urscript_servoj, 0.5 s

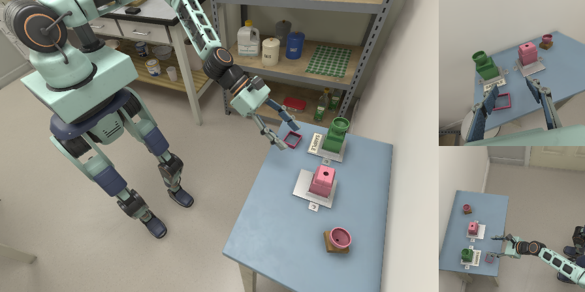R joints -86 84 -62 110 158 24 102, 605 277 80, 80 5 -59, 6 -100 0, 73. Torso joints 437. Base. Camera 776 -150 594, -46 43 -78, 77 63 -12
servoj([-1.5009, 1.4649, -1.0822, 1.9241, 2.7491, 0.4213, 1.7724])
rq_move(120)
set_torso([0.437])
set_base([0.000, 0.000, 0.0000])

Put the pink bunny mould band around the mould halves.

servoj([-1.6545, 1.5383, -1.0738, 1.8751, 2.6395, 0.2598, 2.0566])
set_torso([0.443])
set_base([0.000, 0.000, 0.0001])
